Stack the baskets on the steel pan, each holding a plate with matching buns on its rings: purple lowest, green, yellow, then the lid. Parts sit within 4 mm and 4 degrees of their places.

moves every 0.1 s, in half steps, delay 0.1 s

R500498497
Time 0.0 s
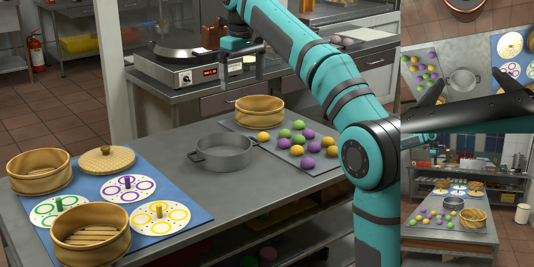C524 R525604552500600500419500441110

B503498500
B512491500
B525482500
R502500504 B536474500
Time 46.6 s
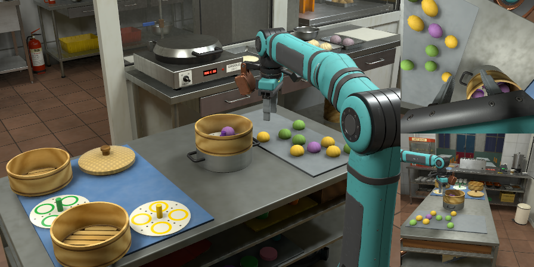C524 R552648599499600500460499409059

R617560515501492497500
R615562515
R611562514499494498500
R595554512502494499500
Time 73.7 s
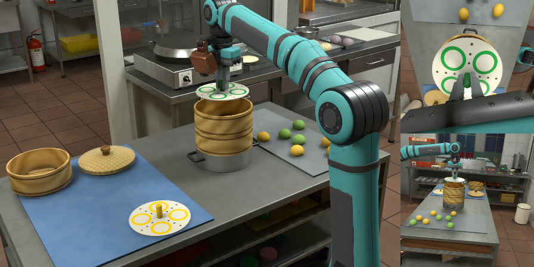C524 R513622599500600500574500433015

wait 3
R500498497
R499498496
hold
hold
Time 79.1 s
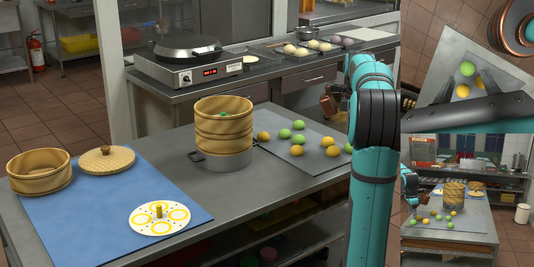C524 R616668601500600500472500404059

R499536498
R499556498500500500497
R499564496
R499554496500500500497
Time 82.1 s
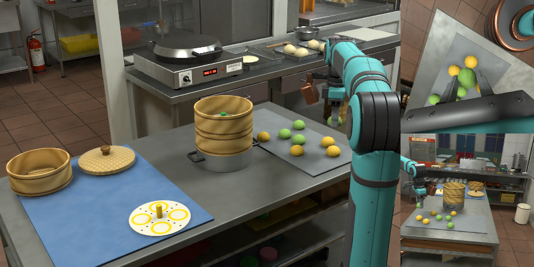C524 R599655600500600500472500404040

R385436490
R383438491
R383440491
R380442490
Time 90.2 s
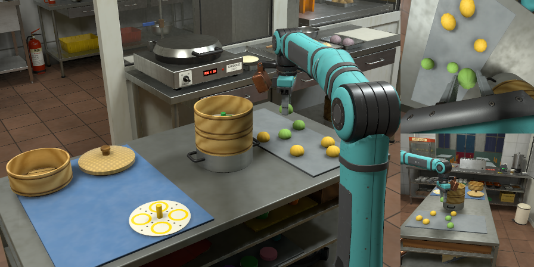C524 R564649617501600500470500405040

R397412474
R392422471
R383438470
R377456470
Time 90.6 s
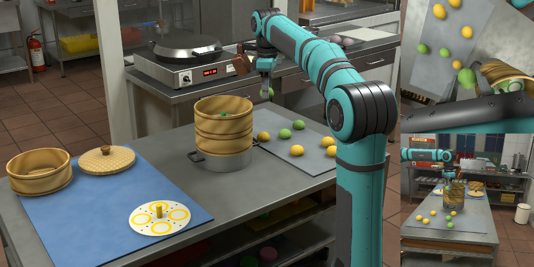C524 R546633613501600500470500405040

R371476470
R368492468
R368500466
R372504467
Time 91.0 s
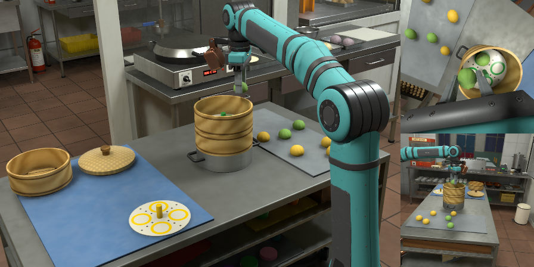C524 R524628608501600500470501405040

R388502472
R411502478
R447502485
hold
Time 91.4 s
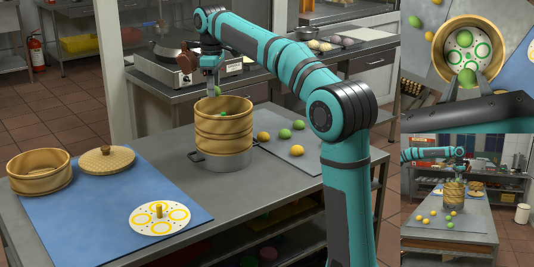C524 R504629603501600500470501405040

hold
hold
hold
hold
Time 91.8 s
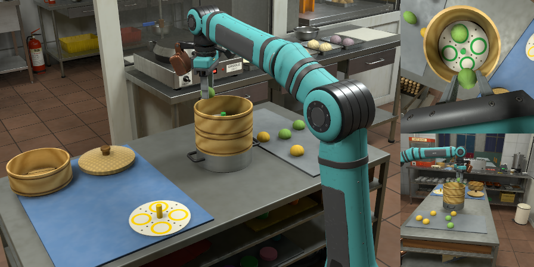C524 R501629602500600500470500405040

R500522500
R500550500
R500576500
R501584497
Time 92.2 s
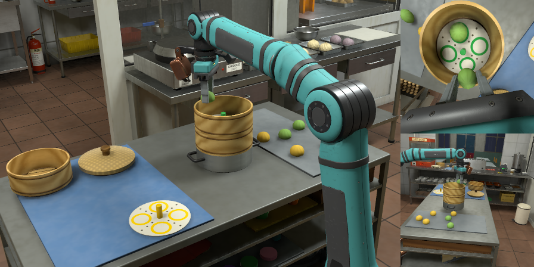C524 R501634602500600500470500405040

R501578497
R501566497
R499546498
R501528497501500502514
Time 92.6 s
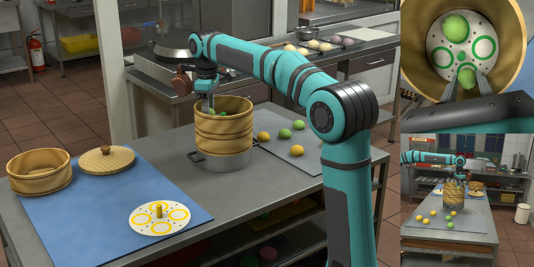C524 R501648602500600500470500405040

R501512497
hold
R500498500500500500500
hold
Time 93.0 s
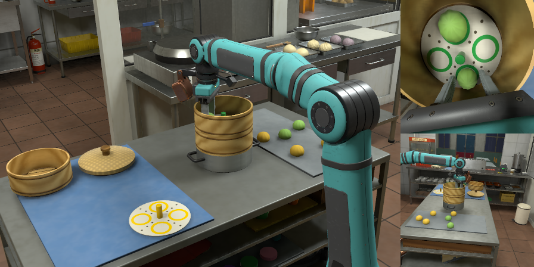C524 R501651602500600500470500405054

hold
hold
hold
R501470497
R501442497
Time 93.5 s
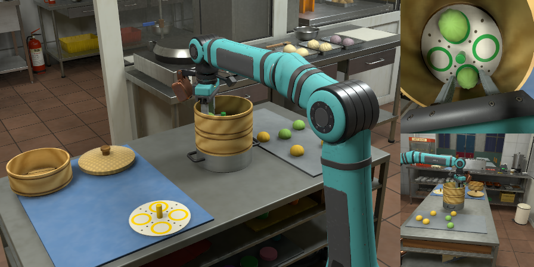C524 R501650602500600500470500405054

R503406497500502500500
R506392500500506500505
R522396510500514500500
R544414524500524500500
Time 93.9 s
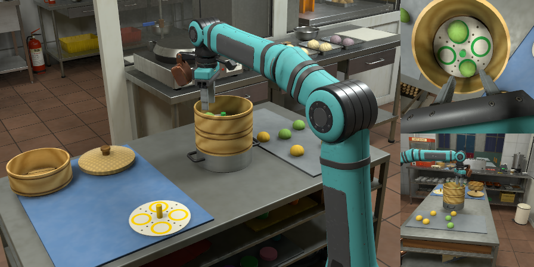C524 R502635603500600500468500405059

R573444540500534500500
R597470554500540500500
R613496563500544500500
R616512567500544500500
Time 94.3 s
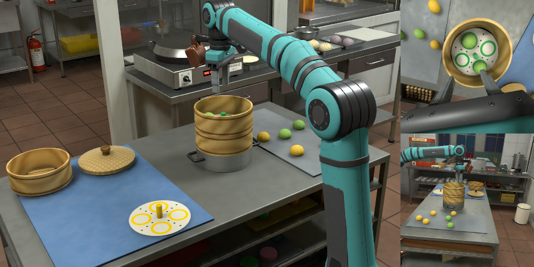C524 R517626611499600500447500415059

R614526565502544499500
R612536565500544497500
R611546561500544497500
R607554561501544499500
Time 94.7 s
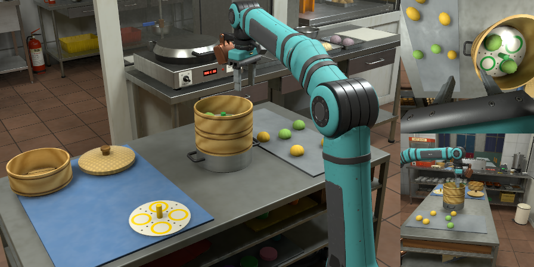C524 R534631622499600500429499430059

R604560558501544499500
R601564556501542498500
R599570557500542500500
R597572556500542500500
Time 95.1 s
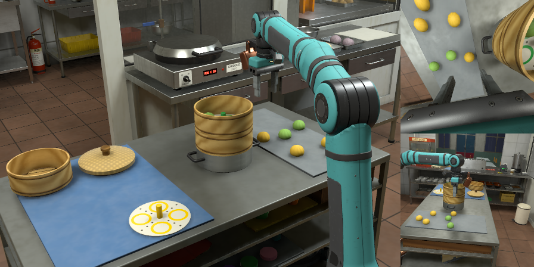C524 R554643634500600500411499454059

R596572554501544498500
R595574553501544498500
R594574551501544498500
R590572549502542499500
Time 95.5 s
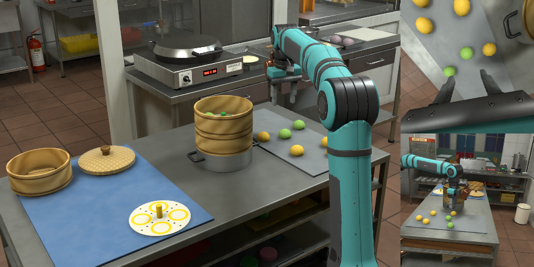C524 R569655642499600500403499476059

R579566544500536498500
R561554535500530498500
R538532522500518500500
R518514509
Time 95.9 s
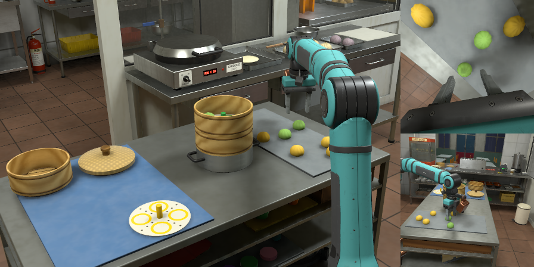C524 R583667651500600499400500498059

R506500498502502500500
R500496496
hold
hold
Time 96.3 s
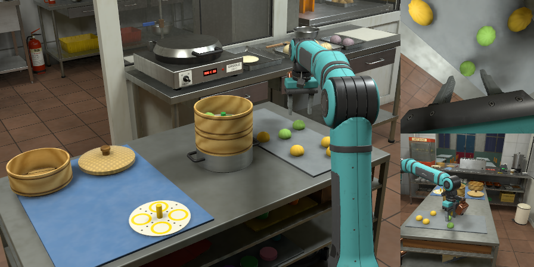C524 R584668651500600500400500499059

hold
R498496498
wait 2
R498516498500500500497
R498536498500500500496
R498556498
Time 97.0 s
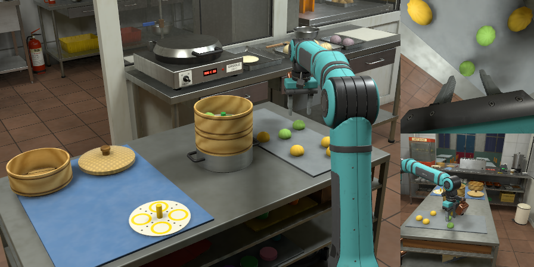C524 R583669651500600500400500499055

R500562496500500500497
R500552496
R500538496500500500497
R500518498
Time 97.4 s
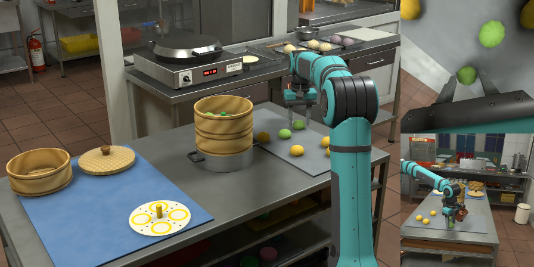C524 R583679651500600500400500499049

R500506498500500500497
hold
R500498498502500500497
hold
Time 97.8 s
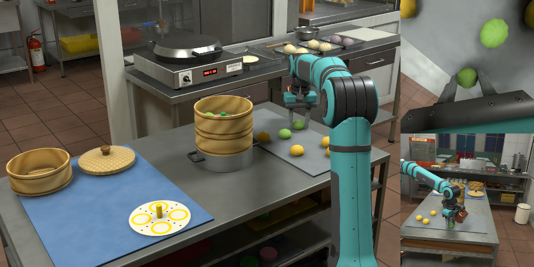C524 R583681651500600500400500499045

hold
hold
R498498498500500500497
R498498498500500500496
hold
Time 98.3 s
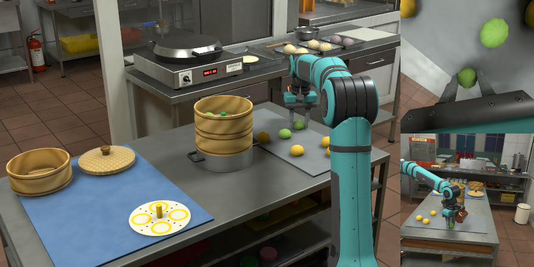C524 R583681651500600500400500499041

R500498496
hold
hold
R500472498
R498446496
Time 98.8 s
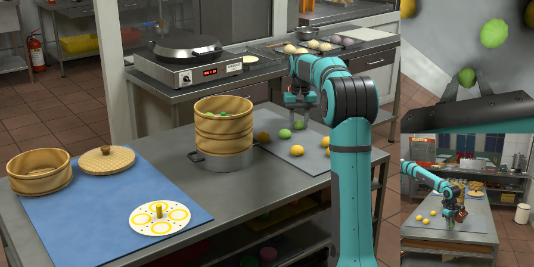C524 R583681651500600500400500499040

R488416490500502500500
R472402480500504500500
R450398468
R434400458500504500500
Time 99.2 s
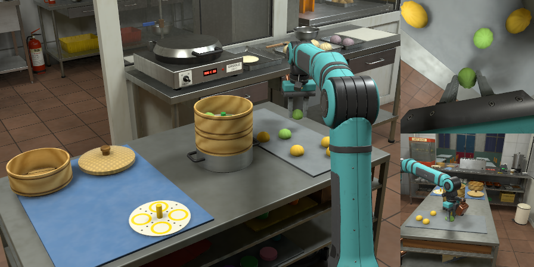C524 R579665648500600500400500501040

R420410448500506500500
R413414445500506500500
R409420442500506500500
R408424441500506500500
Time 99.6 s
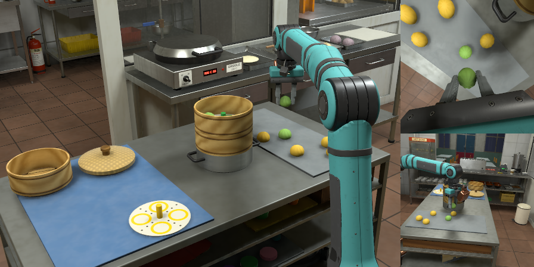C524 R567652641500600500400500503040

R406426441500506500500
R405428440500506500500
R404430439
R404434438500506502500
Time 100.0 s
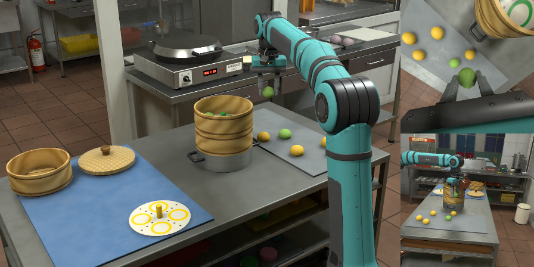C524 R548638630501600501400500507040

R401442435
R397452436498506502500
R394464433498506500500
R395478434
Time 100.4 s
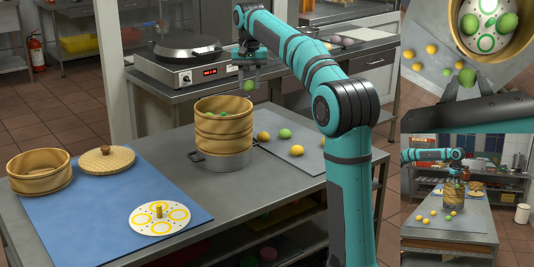C524 R533630620500600500401500510040

R409490441500504500500
R428498452
R456498471500502502500
hold
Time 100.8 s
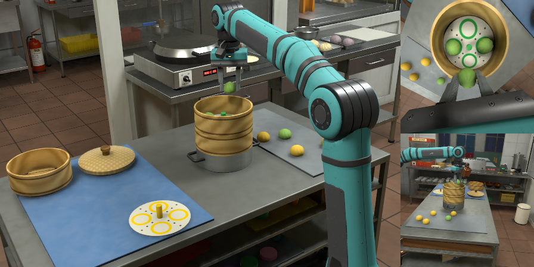C524 R518629611501600500401500512040

hold
hold
hold
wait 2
R502500498
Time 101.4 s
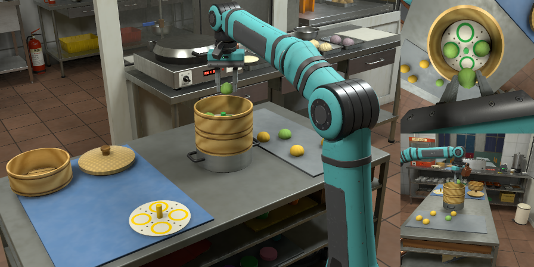C524 R516629610500600500401500513040

hold
hold
hold
R500522498
R500548498
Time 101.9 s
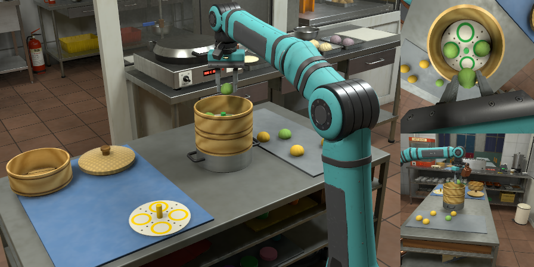C524 R517629610500600500401500513040

R500576498
R502584498
R502580498
R500566498
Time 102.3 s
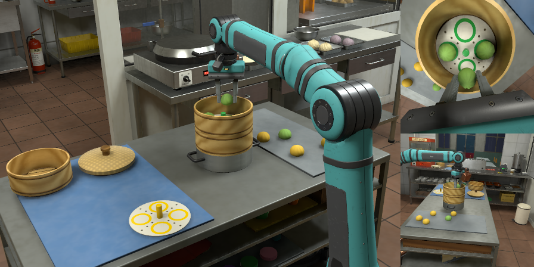C524 R517642610500600500401500513040

R500544498
R500526498500500500514
R502512498
hold
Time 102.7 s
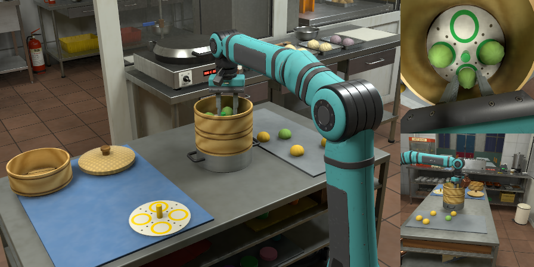C524 R517650610500600500401500513052

hold
hold
hold
R500470498
R500442498
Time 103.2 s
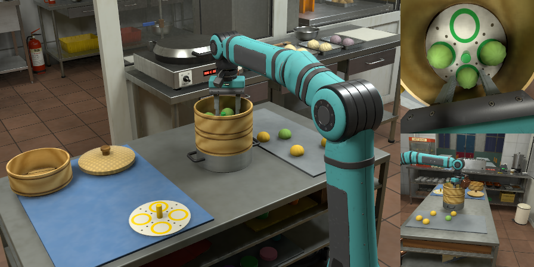C524 R517650610500600500401500513054

R500406498
R504390499500500500505
R523398509
R549422518
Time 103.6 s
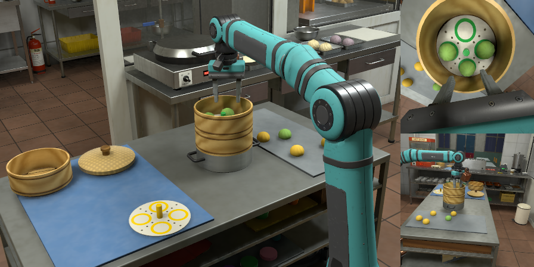C524 R517633611500600500401500513059

R581460532
R604492541
R613528546
R610554544
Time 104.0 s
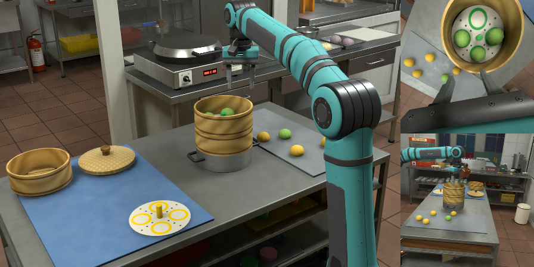C524 R531629616499600500401499513059

R602574541
R594586538
R589594535
R585598534
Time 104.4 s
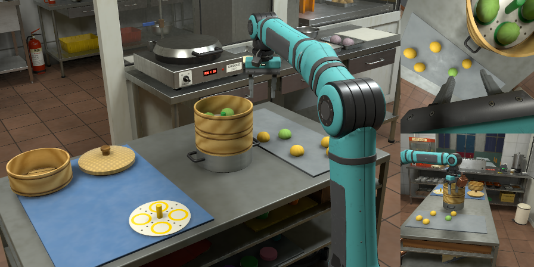C524 R548642624499600499401499513059

R581600532
R576598531
R566588526
R553570520
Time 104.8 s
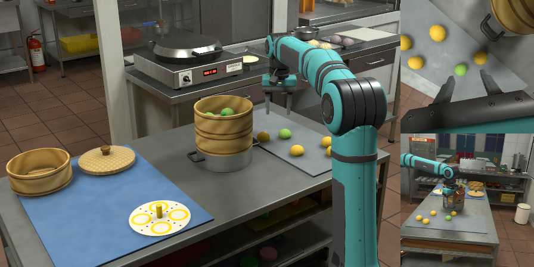C524 R562660630499600499401499513059

R532542510
hold
hold
hold
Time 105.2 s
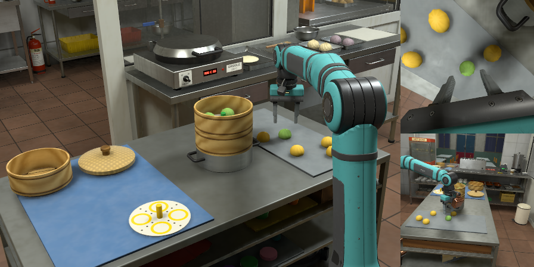C524 R568667632500600500401500513059

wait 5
R498516496502500500497
R498536496
R499558496500500500497
R500564498
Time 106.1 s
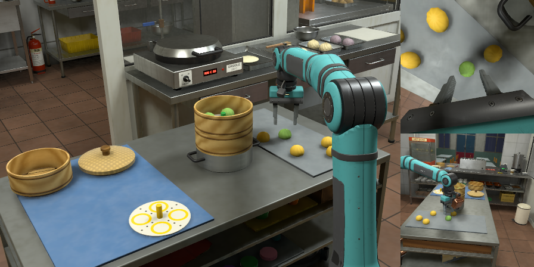C524 R567670632500600500401500513056

R500554498500500500497
R500538498
R499516496500500500497
hold
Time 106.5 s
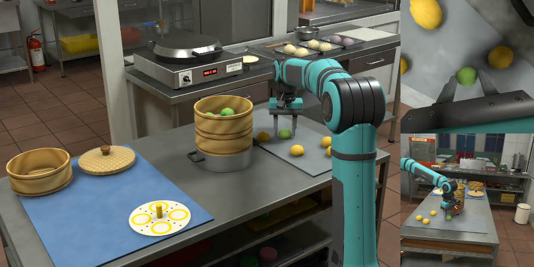C524 R567680632500600500401500513049

R500500498500500500497
R500498498
R500498498502500500497
hold
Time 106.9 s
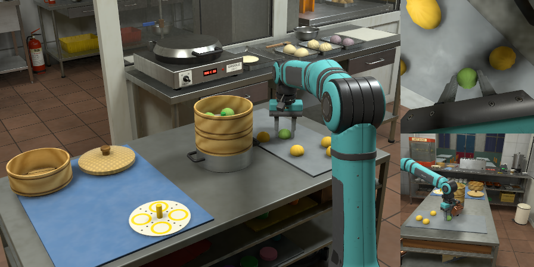C524 R568681632500600500401500513044

hold
hold
R500498498500500500497
R500498498500500500496
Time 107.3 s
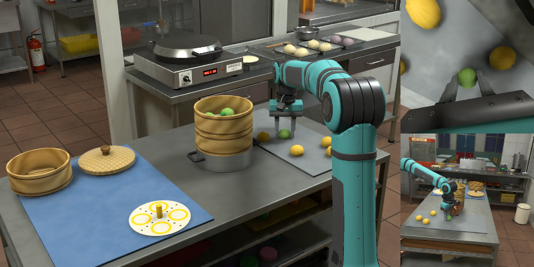C524 R568681632500600500401500513041

hold
hold
hold
R499472496
R498444496
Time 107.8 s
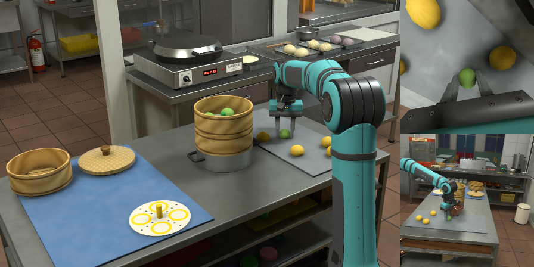C524 R568681633500600500401500513038

R491410489
R479392480
R464386468
R451384460
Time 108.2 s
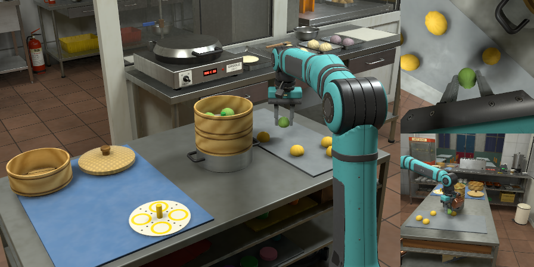C524 R565666631500600500401500513038

R442386453
R437390450
R435394446
R430398442
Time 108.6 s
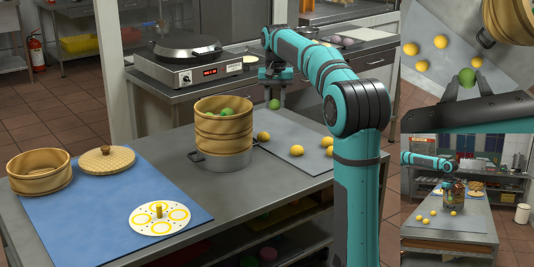C524 R556647623500600501401500513038

R424408439
R419418434
R410434427
R405452421
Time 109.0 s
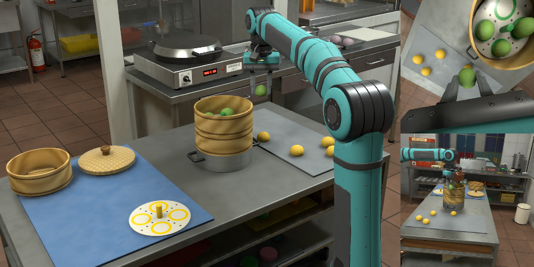C524 R540631611500600501401500513038

R399474418
R397490418
R397502418
R401506420
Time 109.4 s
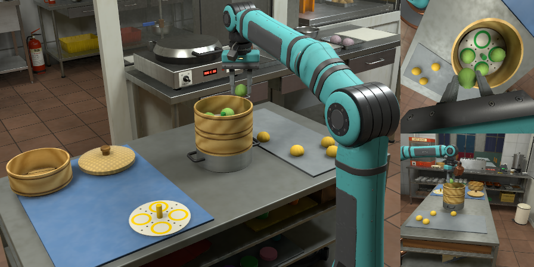C524 R525627599500600501401500513038

R414506428
R430504444
R458502467
hold
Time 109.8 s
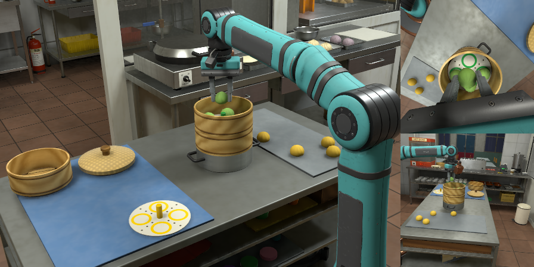C524 R510629588500600501401500513038

R497498494
hold
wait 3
R502500500
hold
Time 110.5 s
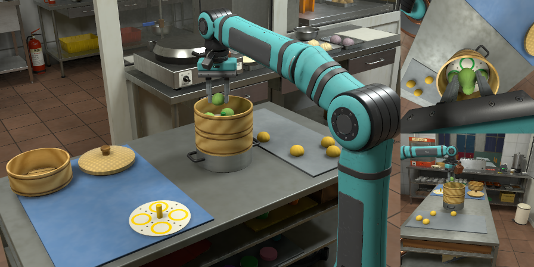C524 R509629587500600500401500513038

hold
R502498498
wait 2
R502522498
R502550500
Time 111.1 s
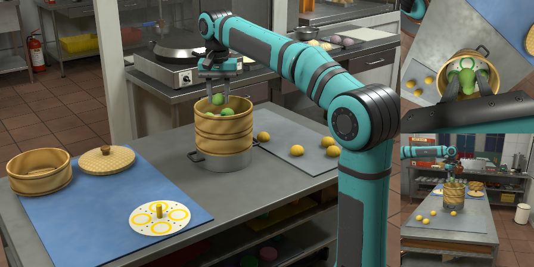C524 R509630587500600500401500513038

R502576500
R502584498
R502578498
R501566496
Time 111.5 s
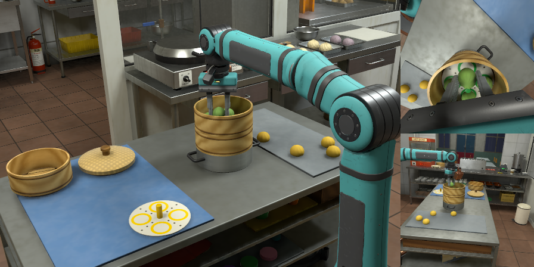C524 R509642587500600500401500513038

R502544498
R500526498500502500516
R500512498
hold
